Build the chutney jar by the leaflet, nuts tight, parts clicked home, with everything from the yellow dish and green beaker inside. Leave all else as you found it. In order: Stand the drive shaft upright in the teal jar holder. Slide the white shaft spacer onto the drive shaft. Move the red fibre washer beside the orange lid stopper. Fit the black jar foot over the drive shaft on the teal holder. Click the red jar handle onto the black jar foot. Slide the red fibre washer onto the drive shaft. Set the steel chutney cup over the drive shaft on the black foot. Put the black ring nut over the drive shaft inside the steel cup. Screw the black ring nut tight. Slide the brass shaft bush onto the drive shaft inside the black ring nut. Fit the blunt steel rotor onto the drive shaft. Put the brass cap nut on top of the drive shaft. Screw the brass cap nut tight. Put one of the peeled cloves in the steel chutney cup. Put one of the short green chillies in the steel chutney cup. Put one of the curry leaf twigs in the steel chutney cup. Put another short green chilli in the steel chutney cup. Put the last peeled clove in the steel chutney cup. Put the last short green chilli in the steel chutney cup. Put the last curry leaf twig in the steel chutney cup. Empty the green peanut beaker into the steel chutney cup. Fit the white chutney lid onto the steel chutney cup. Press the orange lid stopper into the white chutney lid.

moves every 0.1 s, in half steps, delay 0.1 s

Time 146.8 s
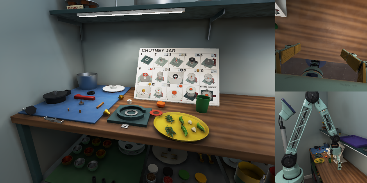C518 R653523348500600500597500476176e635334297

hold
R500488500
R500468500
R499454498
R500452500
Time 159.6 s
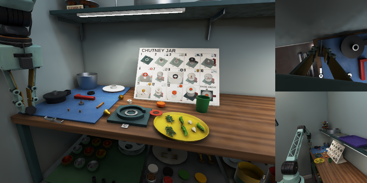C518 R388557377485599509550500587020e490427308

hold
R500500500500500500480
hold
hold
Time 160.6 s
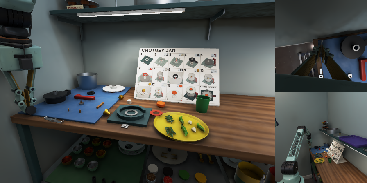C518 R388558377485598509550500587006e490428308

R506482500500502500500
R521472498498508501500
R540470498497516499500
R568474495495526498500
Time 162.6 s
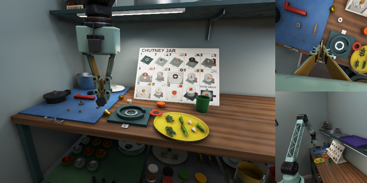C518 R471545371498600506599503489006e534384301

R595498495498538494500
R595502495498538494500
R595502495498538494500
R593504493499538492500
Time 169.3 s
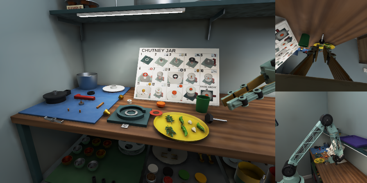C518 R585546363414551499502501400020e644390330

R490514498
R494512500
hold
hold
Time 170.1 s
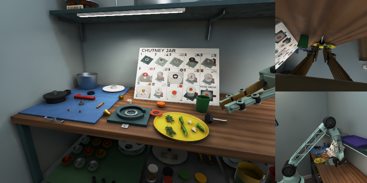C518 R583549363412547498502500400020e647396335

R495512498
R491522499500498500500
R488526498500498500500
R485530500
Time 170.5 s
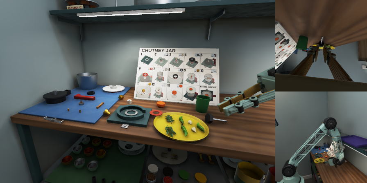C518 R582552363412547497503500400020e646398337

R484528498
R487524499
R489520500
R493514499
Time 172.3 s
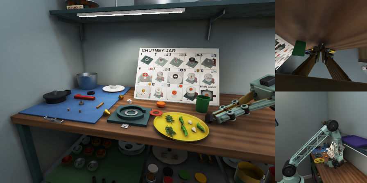C518 R578560362412547497504500400006e645404344

R487470501499500492500
R476464504498500486500
R461466506497500477500
R448470507496502469500
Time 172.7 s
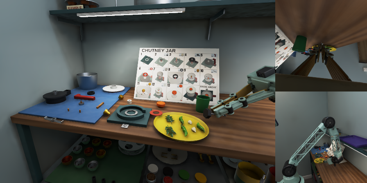C518 R574553363415553496503498400006e639396338

R440472508496502465500
R441472510496502465500
R441474510496502465500
R440474508496502465500
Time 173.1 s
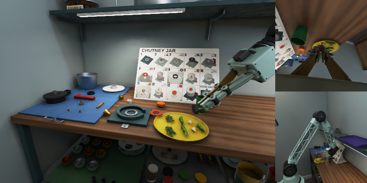C518 R562547365432573494502493400006e617380324

R438474509496504465500
R441474510497504467500
R443474509497504467500
R445474508498504468500
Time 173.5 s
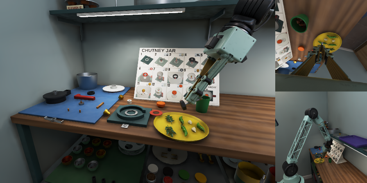C518 R549542367454588492498490401006e598370309

R445478508498504470500
R444484506498504470500
R442488507498504468500
R440492508497504467500
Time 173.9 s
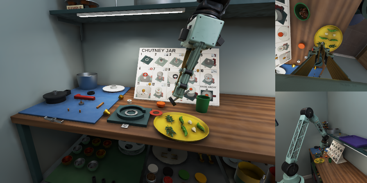C518 R537538368476597491492489401006e583368301

R437498511499504466500
R437504509499504466500
R437508509499504466500
R437512509499504466500
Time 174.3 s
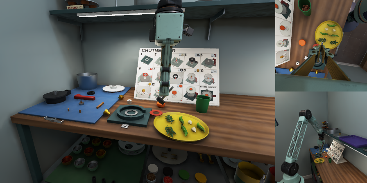C518 R523537370502599489487490401006e566372303

R436512507499504466500
R436512507500504465500
R436512507500504465500
R437514509500502465500
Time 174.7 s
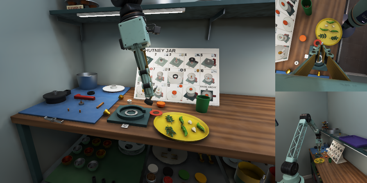C518 R509539373527595488481493402006e545383309

R437514509500502463500
R436514507500504463500
R446518505500504470500
R460526504499502477500
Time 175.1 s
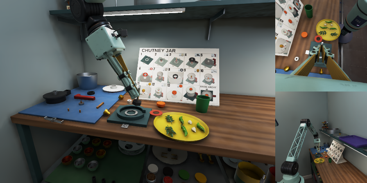C518 R495541375551585487477499403006e523400315

R477530503498500486500
R487530501499500492500
R497524499
R498516501
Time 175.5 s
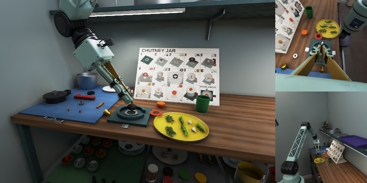C518 R490548375560579486477500403006e510415319

R500508500
R500504500500500500500
hold
R500500500
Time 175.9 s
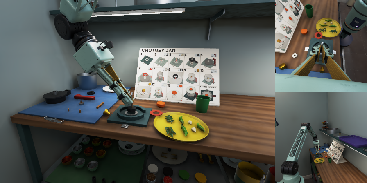C518 R490549375560579486477501403006e510415320

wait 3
R499502498
R497504499500502500500
R497508499
R500510500
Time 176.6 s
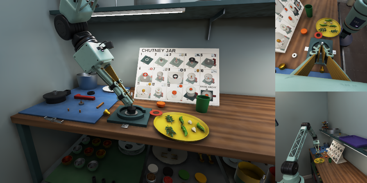C518 R490549375560579486476501403006e510415320

R500510500
R500506500
hold
R500500500
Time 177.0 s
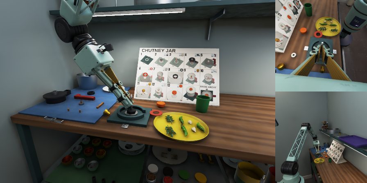C518 R490551375560579486476500403006e509416320

R500500500
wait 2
R500506500
R500510500
R500516500
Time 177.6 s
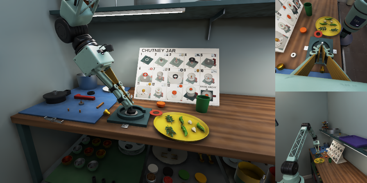C518 R490552375560579486476500403006e509417320

R500522500500500500500
R500526500
R502528499
R502526499500500504500
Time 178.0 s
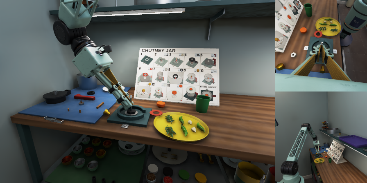C518 R490552375561578485476501403006e508419321

hold
hold
R504516498
R504510498
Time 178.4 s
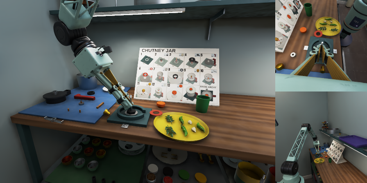C518 R490553375561578485476500403006e508419321

R504502498
R502498499
R502496499
hold
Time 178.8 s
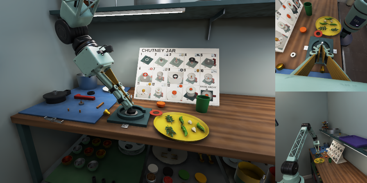C518 R490552375560579485476500403006e509417321

hold
hold
R500496500
R500492500
hold
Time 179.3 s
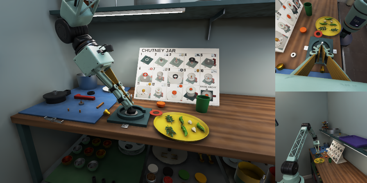C518 R490552375560579485476500403006e509417321

hold
hold
R500506500
R500514500
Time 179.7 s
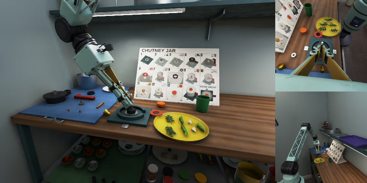C518 R490551375560579485476500403006e509417321

R500520500
R500522500
R500524500
R502528499
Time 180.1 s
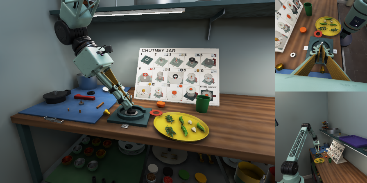C518 R490553375561578485476500403006e508419321

R502528499
hold
hold
hold
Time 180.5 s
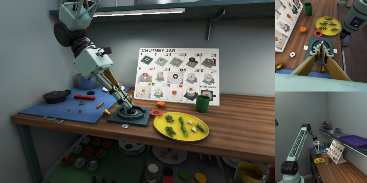C518 R490554375561578485476500403006e507420322

R502514499
R502508499
R502502499
R502498499
R502498499
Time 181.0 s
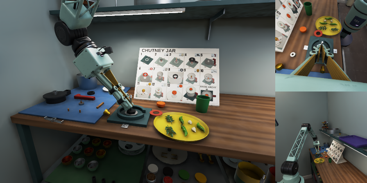C518 R490553375560579485476500403006e508418321

hold
hold
R500496500
R500492500
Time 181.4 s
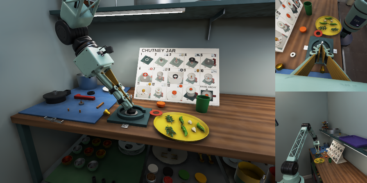C518 R490553375560579485476500403006e509417321

hold
hold
hold
R500504500
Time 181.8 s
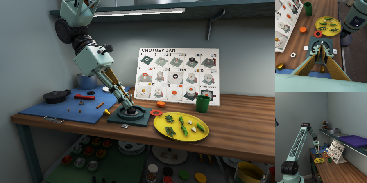C518 R490552375560579485476500403006e509417321

R500508500
R500516500
R500518500
R500518500
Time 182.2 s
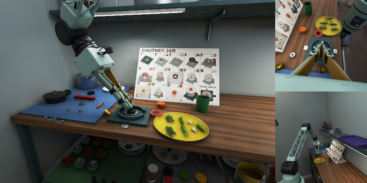C518 R490553375560578485476500403006e508419321

R500522500
hold
hold
hold
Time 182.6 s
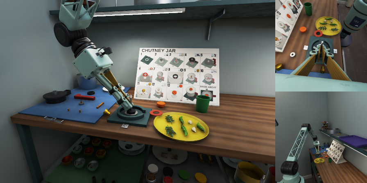C518 R490554375561578485476500403006e507420322

R502514499
R502508499
R502504499
R502498499
hold
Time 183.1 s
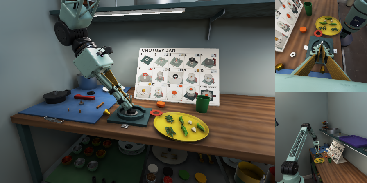C518 R490553375560579485476500403006e508418321

hold
hold
R500496500
R500492500
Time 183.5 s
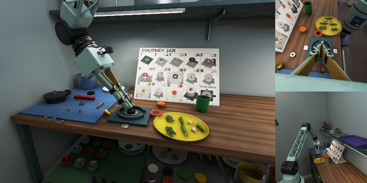C518 R490553375560579485476500403006e509418321

hold
hold
R500500500
hold
hold
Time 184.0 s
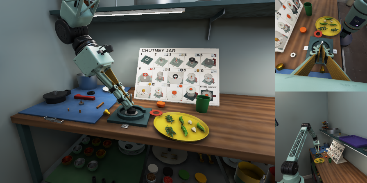C518 R490552375560579485476500403006e509417321

R500504500
R502506499501500502500
R502512499502498504500
R502514499502498506500
R502520499502500506500
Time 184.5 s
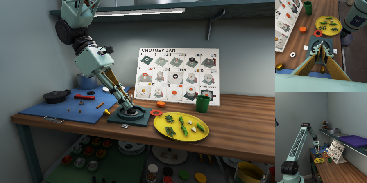C518 R490553375559580486476500403006e509417321

R504526498
R504530498500500504500
R504532500
hold
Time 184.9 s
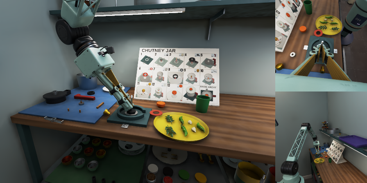C518 R490554375559580486477501403006e509417321

hold
hold
R504520498
R504512498
R502504499501500502500
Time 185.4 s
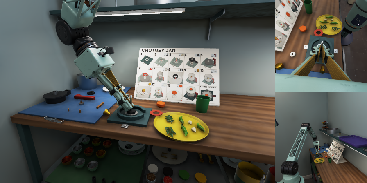C518 R490554375558580486477500403006e509417321

R502498499500500500500
hold
hold
R502498499500500500511
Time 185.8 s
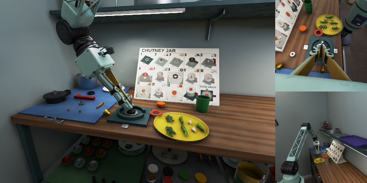C518 R490554375558580487477501403006e510416320

hold
R500498500
hold
hold
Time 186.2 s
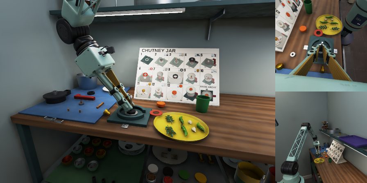C518 R490554375558581487477501403017e510416320

hold
R500488500
R500470500
R500446500
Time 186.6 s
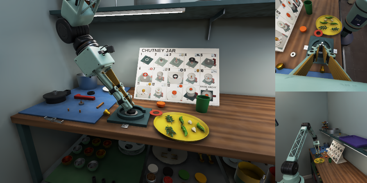C518 R490551375558580487477501403017e511414319

R500430500500500500517
R497428508497496503500
R492442516496490506500
R492472532495482513500
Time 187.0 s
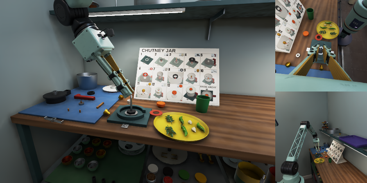C518 R489537377556582488480499402028e515407316

R491498541493476518500
R497518549492472523500
R501524549495470524500
R506522550497470523500
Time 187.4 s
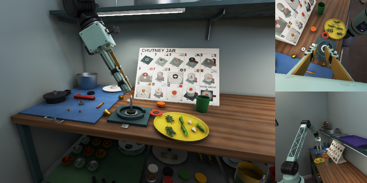C518 R488538385546588492498492400034e519405317

R503522549499470524500
R505524548499468524500
R507522547501468523500
R504522550501468523500
